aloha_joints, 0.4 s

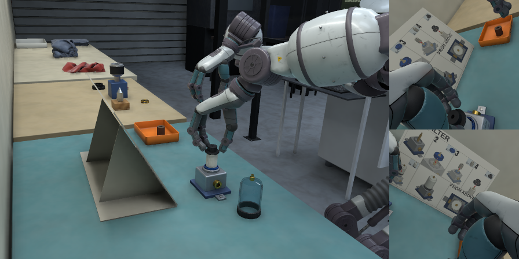R joints 121 42 -68 116 62 -90 59, 733 -78 995, 1 0 -100, 99 17 1, 47, tips 22 25 153, 34 92 155, 9 91 155. L joints 167 47 -137 109 97 -35 25, 771 184 934, -1 0 -100, -85 52 0, 31, tips 22 -32 153, 34 -84 154, 9 -84 155. Torso joints 283. Camera 966 1044 1293, -15 -93 -34, -99 15 4
[2.919, 0.823, -2.384, 1.904, 1.693, -0.604, 0.435, 0.26, 0.022, -0.032, 0.153, 0.034, -0.084, 0.154, 0.009, -0.084, 0.155, 2.116, 0.741, -1.182, 2.033, 1.085, -1.578, 1.023, 0.39, 0.022, 0.025, 0.153, 0.034, 0.092, 0.155, 0.009, 0.091, 0.155, 0.283]

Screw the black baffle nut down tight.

[2.838, 0.817, -2.238, 1.991, 1.252, -0.944, 1.246, 0.26, 0.022, -0.032, 0.153, 0.034, -0.084, 0.154, 0.009, -0.084, 0.155, 2.115, 0.741, -1.183, 2.032, 1.085, -1.577, 1.023, 0.40, 0.022, 0.024, 0.153, 0.034, 0.092, 0.155, 0.009, 0.091, 0.155, 0.283]
